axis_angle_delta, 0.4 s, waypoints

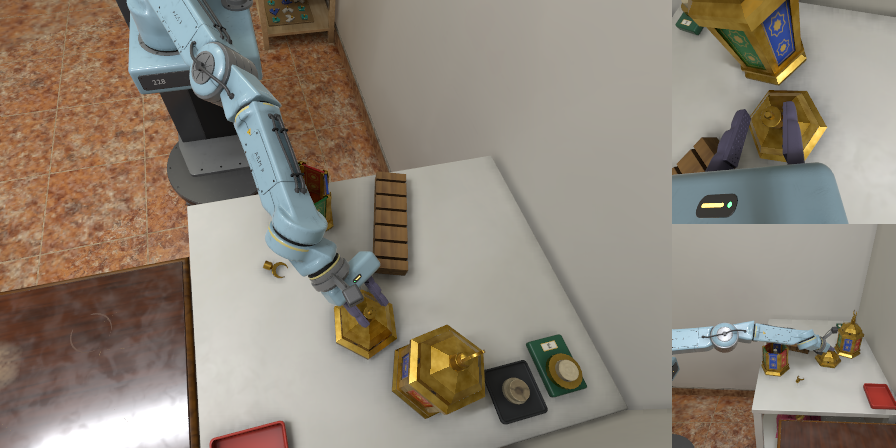R 895 294 81, 70 46 -55, 54 -84 -1, 40. Camera 1030 180 707, -45 15 -88, 24 97 5

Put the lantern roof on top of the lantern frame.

position: -0.1 0.2 -0.6
